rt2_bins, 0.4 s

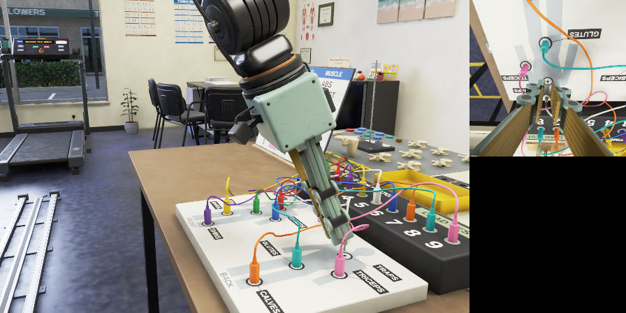R 788 -649 862, 42 -7 -91, 17 99 0, 12. Base. Camera 454 -1122 1117, 33 91 -25, 94 -34 0

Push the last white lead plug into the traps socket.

0 128 128 125 128 128 128 255 128 128 128
